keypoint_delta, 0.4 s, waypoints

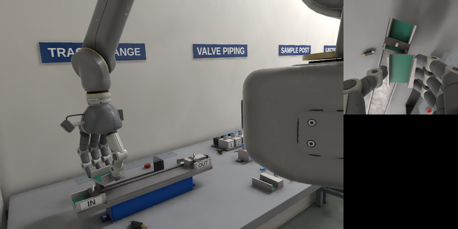R -190 236 591, 0 100 0, -74 0 67, 50, tips 0 -37 175, 30 37 178, 0 37 178, -30 36 178. Base. Camera 361, -1 17 99, 100 7 0

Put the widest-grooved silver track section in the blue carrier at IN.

R524523491480499498523500496t500522494i500487497m500488498r500487497 B500500500
